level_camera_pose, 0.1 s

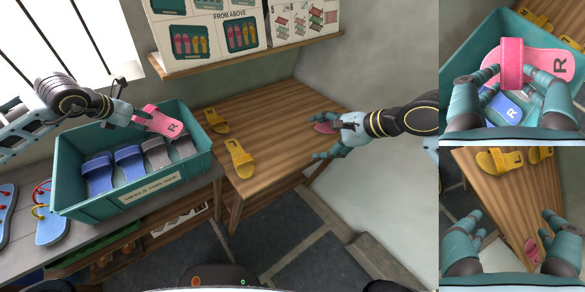R 299 362 335, -31 82 49, -1 -52 86, 94, tips 18 -55 131, 19 56 131, -19 55 131, -19 -55 131. L -252 360 410, 23 79 57, 91 3 -41, 32, tips 19 24 130, 19 -24 130, -19 -25 130, -19 24 130. Base. Head 0 50. Camera 597, 0 77 64, 100 0 0
R575590334469582549499448586094t500500500i500500500m500500500r500500500 L437590352523579557591503459032t500500500i500500500m500500500r500500500 B500500500 E500500

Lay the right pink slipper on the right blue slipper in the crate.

R575591334469582549499448586095 L437590353523579557591503459017t500494498i500509497m500509498r500492498 B496512500
